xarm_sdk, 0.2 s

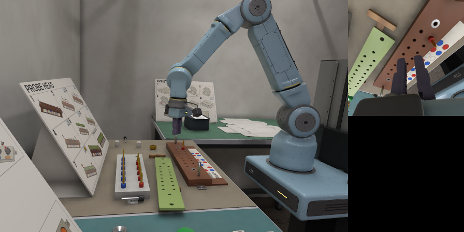R 481 -93 103, 0 0 -100, -71 -71 0, 13. Base. Camera 680 713 306, -22 -96 -17, -97 22 7
arm.set_servo_cartesian([480.8, -93.5, 102.9, -179.9, -0.2, -45.1])
arm.set_gripper_position(154)
base.move(0.0, 0.0, 0.0)

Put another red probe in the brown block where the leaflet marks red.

arm.set_servo_cartesian([523.3, -59.0, 109.6, -179.9, -0.2, -45.1])
base.move(0.0, 0.1, 0.0)
